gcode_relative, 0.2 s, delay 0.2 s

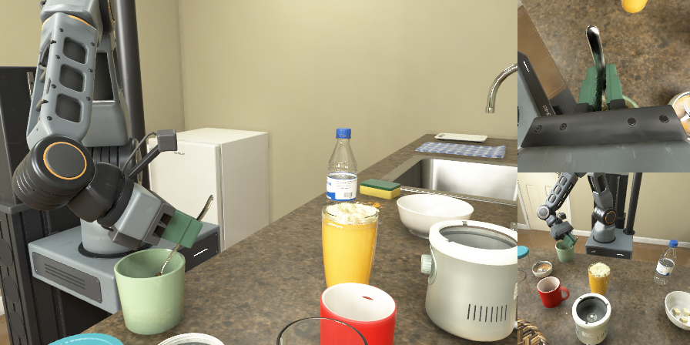R 373 -116 121, 37 75 -55, 90 -44 1, 10. Camera 761 -513 336, -54 81 -24, 83 55 -1

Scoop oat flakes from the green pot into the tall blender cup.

G91 G1 X1.8 Y4.2 Z-0.1 A-4.1 B2.3 C0.0 S0.1
